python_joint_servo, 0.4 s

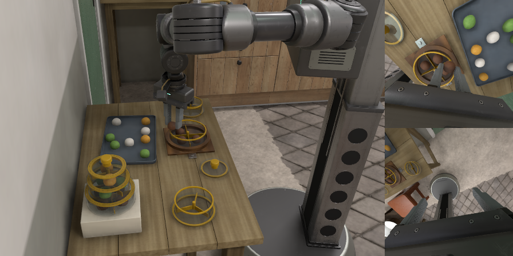R joints 133 28 -92 134 -74 39 -159, 352 -160 334, 0 0 -100, 0 -100 0, 110. L joints 98 34 -112 114 -71 -1 51, 475 240 70, 1 0 -100, 89 -46 1, 27. Torso joints 729. Base. Camera 348 1200 687, 6 -83 -55, -100 -9 2
right.servo_j([2.316, 0.488, -1.604, 2.339, -1.299, 0.686, -2.774])
right.gripper.move(0.110)
left.servo_j([1.713, 0.598, -1.951, 1.982, -1.246, -0.021, 0.882])
left.gripper.move(0.027)
torso.move(0.729)
base.move(0.000, 0.000, 0.000)

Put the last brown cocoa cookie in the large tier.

right.servo_j([2.323, 0.485, -1.602, 2.331, -1.303, 0.696, -2.779])
left.servo_j([1.734, 0.506, -2.000, 2.197, -1.198, -0.088, 1.107])
left.gripper.move(0.025)
torso.move(0.725)
